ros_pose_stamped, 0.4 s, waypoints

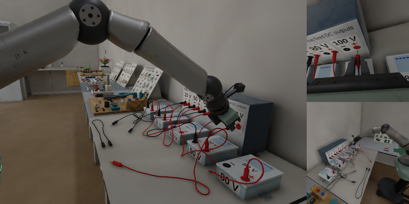R 835 -143 125, 71 6 -70, -17 -95 -26, 13. Base. Camera 236 -508 375, 55 80 -25, 83 -56 3
pose: {position: {x: 0.8348, y: -0.1429, z: 0.1252}, orientation: {x: -0.912, y: 0.132, z: -0.379, w: 0.086}}
gripper: {position: 0.0126}
base: {forward: 0.0000, left: 0.0000, turn_left: 0.000}

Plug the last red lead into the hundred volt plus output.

pose: {position: {x: 0.8377, y: -0.1434, z: 0.1242}, orientation: {x: -0.911, y: 0.135, z: -0.379, w: 0.085}}
gripper: {position: 0.0000}
base: {forward: -0.0001, left: 0.0000, turn_left: 0.000}
